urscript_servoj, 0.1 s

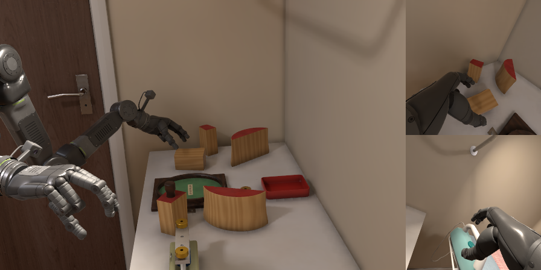R joints 35 33 -49 132 -15 -82 57, 483 -122 281, 64 0 -77, 77 0 64, 70, tips 15 4 125, 23 89 126, 6 89 125, -10 40 66, -22 39 59. L joints 5 11 67 101 18 -62 41, 301 671 97, 71 -1 -70, 5 -100 6, 82, tips 15 2 125, 23 -96 125, 6 -96 125, -10 -40 66, -21 -39 59. Torso joints 341. Base. Camera 877 -663 653, -32 88 -35, 94 32 -6
servoj([0.6053, 0.5782, -0.8466, 2.3114, -0.2535, -1.4316, 0.9997]) # right
rq_move(69) # right
set_thumb([0.015, 0.004, 0.125]) # right
set_index([0.023, 0.089, 0.126]) # right
set_middle([0.006, 0.089, 0.125]) # right
set_ring([-0.010, 0.040, 0.066]) # right
set_little([-0.022, 0.039, 0.059]) # right
servoj([0.0945, 0.1848, 1.1704, 1.7560, 0.3115, -1.0803, 0.7182]) # left
rq_move(36) # left
set_thumb([0.015, 0.002, 0.125]) # left
set_index([0.023, -0.096, 0.125]) # left
set_middle([0.006, -0.096, 0.125]) # left
set_ring([-0.010, -0.040, 0.066]) # left
set_little([-0.021, -0.039, 0.059]) # left
set_torso([0.341])
set_base([0.000, 0.000, 0.0000])

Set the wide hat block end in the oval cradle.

rq_move(68) # right
set_little([-0.021, 0.039, 0.059]) # right
servoj([0.1000, 0.1834, 1.1729, 1.7560, 0.3064, -1.0869, 0.7285]) # left
set_index([0.024, -0.095, 0.125]) # left
set_middle([0.006, -0.095, 0.125]) # left
set_little([-0.020, -0.038, 0.059]) # left
